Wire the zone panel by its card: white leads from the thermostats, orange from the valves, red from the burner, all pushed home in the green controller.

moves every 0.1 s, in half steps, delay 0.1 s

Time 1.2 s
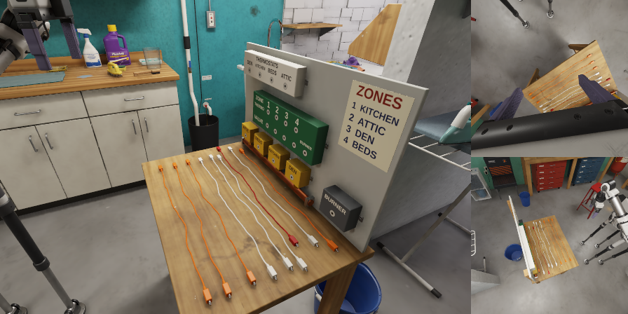C532 R408524393501600500496500600110e354509450

hold
B502498502
B507493508
B515486517
B523478526
B530472534
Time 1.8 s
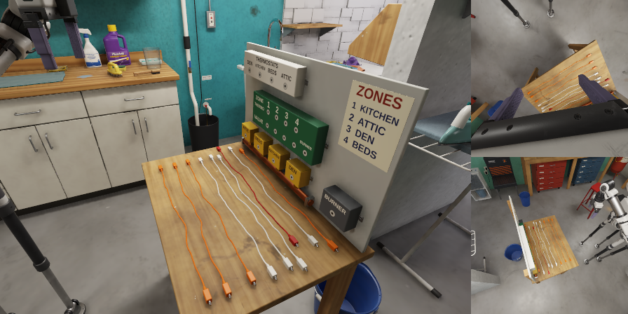C532 R413524395501600500491500600110e357509449

B535468540
B540464545
B543462548
B544460550
B544461549
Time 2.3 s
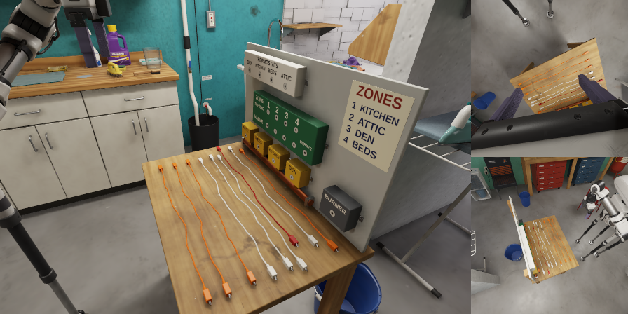C532 R430524400501600500476500597110e365509444

B542462547
B539465544
B534469539
B528475532
B521481524
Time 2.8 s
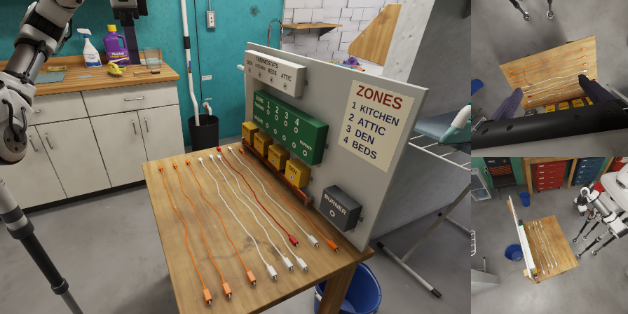C532 R445524407500600500461500592110e374509442

B513487516
B506494508
hold
hold
hold
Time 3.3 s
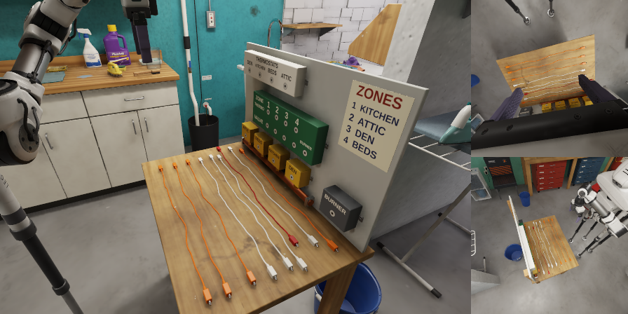C532 R447524410501600500458500591110e375509441

hold
R511510494499494503460
R522520489495486504460
R536534482492476507460
R547546477490468509500
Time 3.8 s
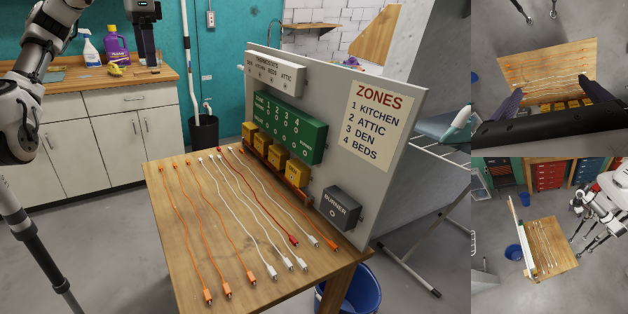C532 R451528407498600497450502587097e378508441

R552552473489464512460
R554552472488464510460e557516507
R554550472490464509468e560522510
R555552474488464510500e561530512
R556550472488464510500e560534510
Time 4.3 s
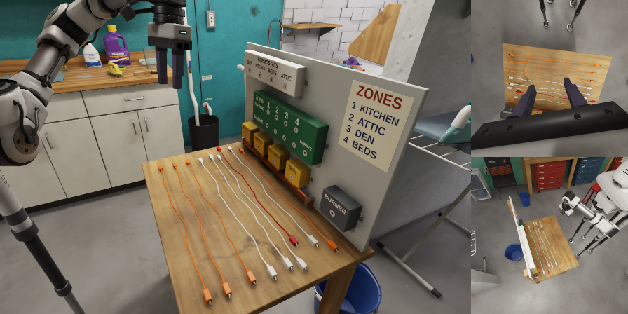C532 R465542400490598485425503566040e392511442

R556552472488466510500e556532505
R556552472488466510500
R555550474488464510500
R555550474488464508500e540526502
R557550474487464504500e543548510
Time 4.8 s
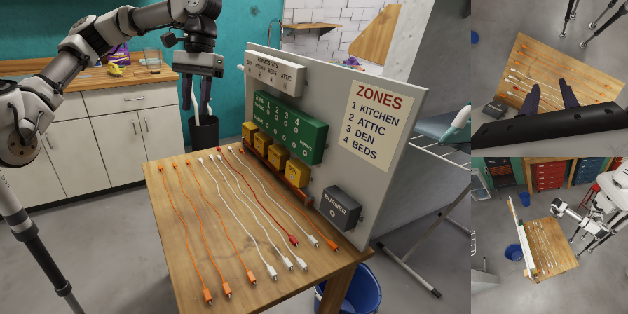C532 R479555393488595471408500539038e405517443

R558552471486464502500e539554511
R560550471485464500500
R561550473485464498500
R561550473485464498500
R559550473485464498500
